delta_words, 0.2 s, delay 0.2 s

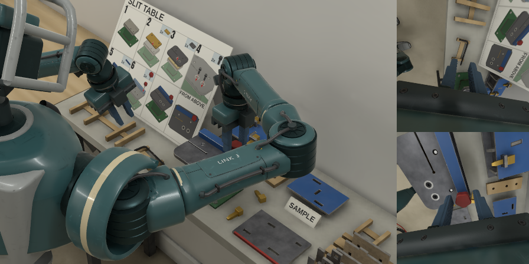R 88 935 1133, 1 100 0, 77 0 64, 39. L -181 918 1218, 25 94 21, 73 -33 60, 22. Base. Camera 1070, 0 62 78, 100 0 0

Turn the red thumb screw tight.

R up 1 near 1 ccw 52 L right 0 B500500500
